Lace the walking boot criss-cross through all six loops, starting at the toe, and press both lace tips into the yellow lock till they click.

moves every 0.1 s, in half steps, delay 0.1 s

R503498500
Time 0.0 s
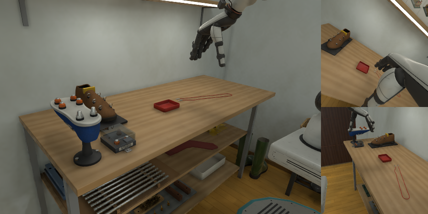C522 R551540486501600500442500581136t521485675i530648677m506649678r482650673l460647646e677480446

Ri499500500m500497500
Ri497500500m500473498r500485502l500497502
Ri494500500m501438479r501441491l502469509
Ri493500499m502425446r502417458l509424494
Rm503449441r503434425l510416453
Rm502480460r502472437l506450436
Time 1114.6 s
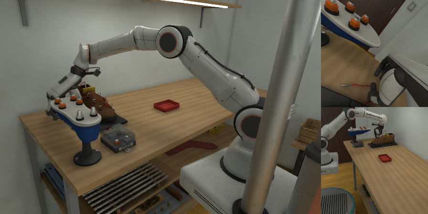C522 R406607465504600504422505438012t524543654i524591657m509562606r486557594l470555585e514518437

hold
hold
hold
hold
hold
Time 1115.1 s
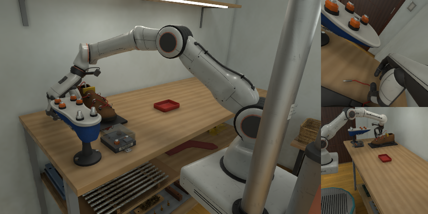C522 R406607465504600504422505438012t524543654i524591657m509562606r486557594l470555585e514518437

hold
hold
hold
hold
hold
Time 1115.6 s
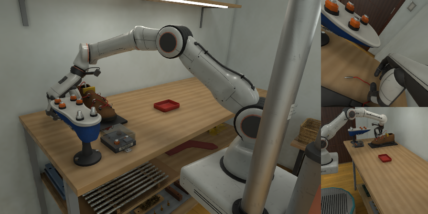C522 R406607465504600504422505438012t524543654i524591657m509562606r486557594l470555585e514518437

hold
hold
hold
hold
hold
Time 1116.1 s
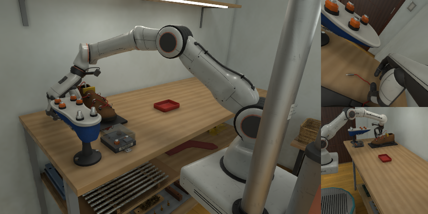C522 R406607465504600504422505438012t524543654i524591657m509562606r486557594l470555585e514518437

hold
hold
hold
hold
hold
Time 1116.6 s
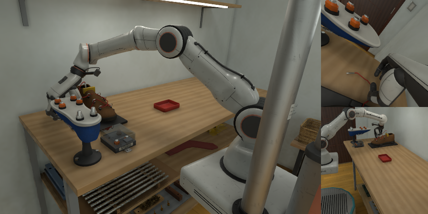C522 R406607465504600504422505438012t524543654i524591657m509562606r486557594l470555585e514518437

hold
hold
hold
hold
hold
hold
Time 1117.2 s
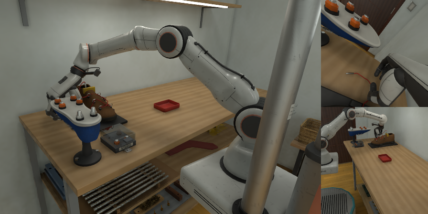C522 R406607465504600504422505438012t524543654i524591657m509562606r486557594l470555585e514518437

hold
hold
hold
hold
hold
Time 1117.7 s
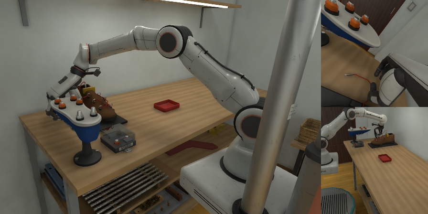C522 R406607465504600504422505438012t524543654i524591657m509562606r486557594l470555585e514518437

hold
hold
hold
hold
hold
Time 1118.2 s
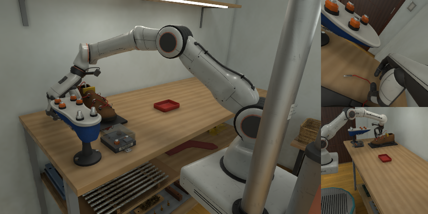C522 R406607465504600504422505438012t524543654i524591657m509562606r486557594l470555585e514518437

hold
hold
hold
hold
hold
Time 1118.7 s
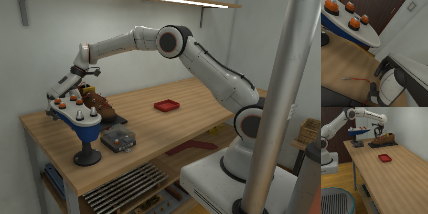C522 R406607465504600504422505438012t524543654i524591657m509562606r486557594l470555585e514518437

hold
hold
hold
hold
hold
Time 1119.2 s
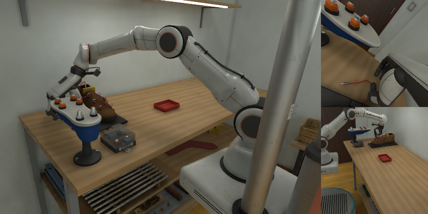C522 R406607465504600504422505438012t524543654i524591657m509562606r486557594l470555585e514518437

hold
hold
hold
hold
hold
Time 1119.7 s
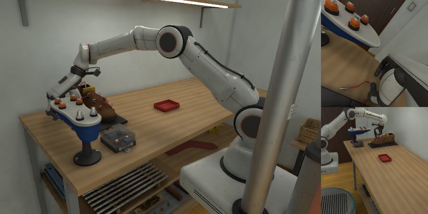C522 R406607465504600504422505438012t524543654i524591657m509562606r486557594l470555585e514518437

hold
hold
hold
hold
hold
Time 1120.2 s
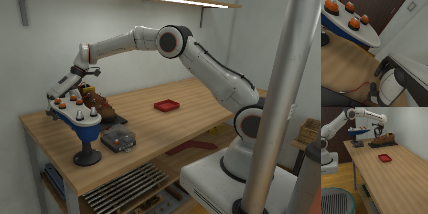C522 R406607465504600504422505438012t524543654i524591657m509562606r486557594l470555585e514518437

hold
hold
hold
hold
hold
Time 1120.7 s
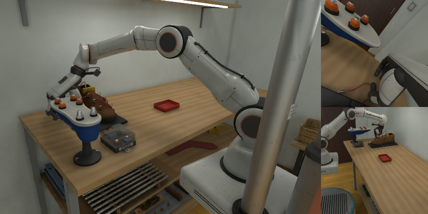C522 R406607465504600504422505438012t524543654i524591657m509562606r486557594l470555585e514518437

hold
hold
hold
hold
hold
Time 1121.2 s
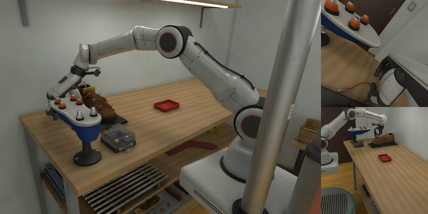C522 R406607465504600504422505438012t524543654i524591657m509562606r486557594l470555585e514518437

hold
hold
hold
hold
hold
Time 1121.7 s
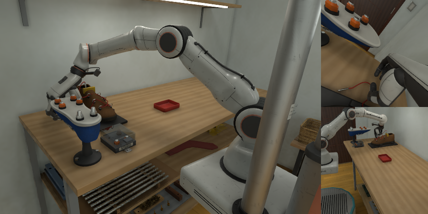C522 R406607465504600504422505438012t524543654i524591657m509562606r486557594l470555585e514518437

hold
hold
hold
hold
hold
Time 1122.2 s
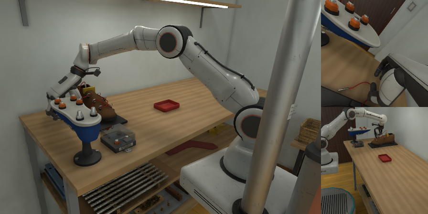C522 R406607465504600504422505438012t524543654i524591657m509562606r486557594l470555585e514518437

hold
hold
hold
hold
hold
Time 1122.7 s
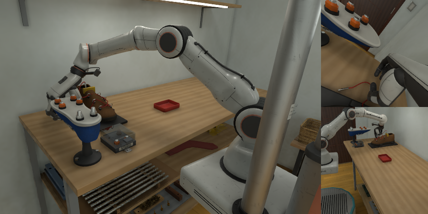C522 R406607465504600504422505438012t524543654i524591657m509562606r486557594l470555585e514518437

hold
hold
hold
hold
hold
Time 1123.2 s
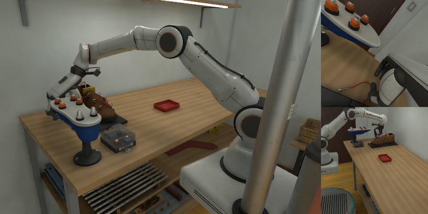C522 R406607465504600504422505438012t524543654i524591657m509562606r486557594l470555585e514518437

hold
hold
hold
hold
hold
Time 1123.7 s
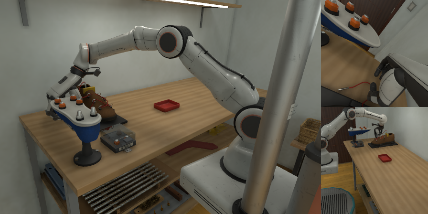C522 R406607465504600504422505438012t524543654i524591657m509562606r486557594l470555585e514518437

hold
hold
hold
hold
hold
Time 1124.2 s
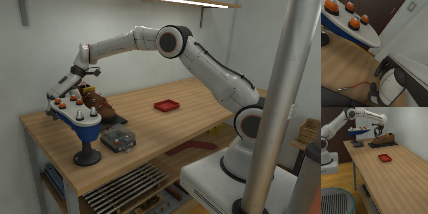C522 R406607465504600504422505438012t524543654i524591657m509562606r486557594l470555585e514518437

hold
hold
hold
hold
hold
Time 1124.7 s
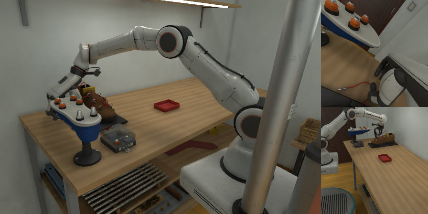C522 R406607465504600504422505438012t524543654i524591657m509562606r486557594l470555585e514518437

hold
R504502499500494500500t500505500i500496500
R504506499501488499500i501495500
R507512499501482499500t500502500i500499500
R509516498501478499500t500502499i500498498m500500498r500501498l500500498
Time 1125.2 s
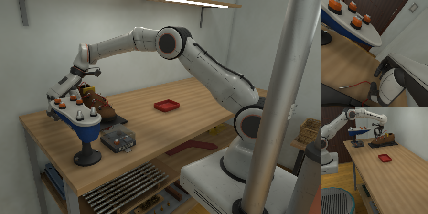C522 R406608465504600505426506433006t524547654i525588657m509561605r486557594l470555585e513521438

R509520498501478499500t500497500i500499499m500501500r500501500l501500500
R507522496500482497500t500500499i500497499m500500499r500500499l500500499
R506520497500488497500t500502499i500496499m500500496r500500496l501501497
R504514499500494500500i501496499
R503508500500498500500t500501501i500500501m500500503r500500502l500500502
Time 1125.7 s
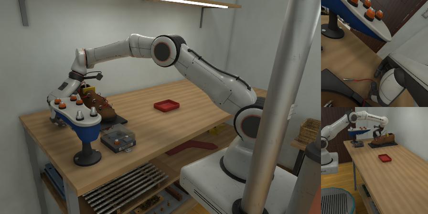C522 R407614464505600506438508422004t524548653i525584655m509562602r486557591l470556582e510526440

R503506500t500500501i500501501m500500504r500500503l500499503
Rt500499501r500500503
Ri499501501m500501501l500500501
Ri499502501
hold
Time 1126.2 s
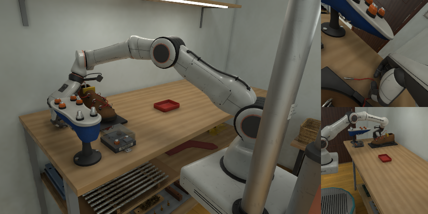C522 R407615464505600506438508422004t524548654i525584656m509562605r486557593l470555584e509527440

Ri499502502
R503502500
Rt500503500i500499501
Rt500505500i500496501
hold
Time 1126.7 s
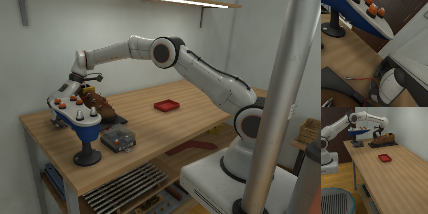C522 R407615464504600506438507422002t525550654i525584656m509562605r486557594l470555584e509527440

Rt500504500i501496500
Ri501496500
Rt500503500i500496500
Rt500503500i500496501
Rt500504500i500496501
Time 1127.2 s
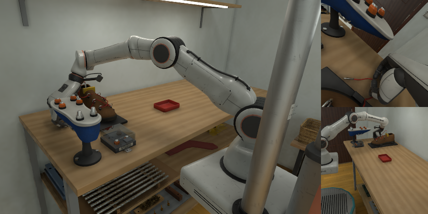C522 R407615464505600506438507422000t525555654i526578656m509562605r486557594l470555584e509527440

Rt500504500
Rt500504500i501496500
R503500500t500504500i501495500
R501488499t500505499
R502474496t500503498i500498498
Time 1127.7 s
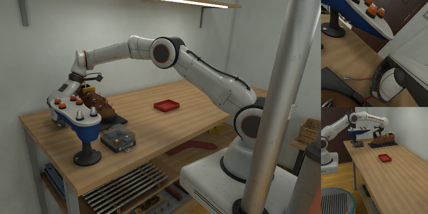C522 R407614464505600506438508422000t525558656i527575658m509562605r486557594l470555584e509527440

R499462493t500506496i500495496m500500496r500500497l501501497
R497462494t500507496i501494496r500500496l501501496
R500478497m500500495r500500496
Rm500500495r500500496l501501496
R503498500r500500496
